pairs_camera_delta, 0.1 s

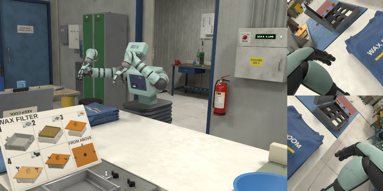R -456 -144 2199, 8 98 21, -66 21 -72, 81, tips 13 -11 103, 18 88 105, 4 90 105. L -172 -86 1954, -3 95 30, 66 -21 72, 81, tips 13 11 103, 18 -89 104, 3 -90 105. Base. Camera 1386, 3 -98 -19

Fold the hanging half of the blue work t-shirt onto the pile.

done
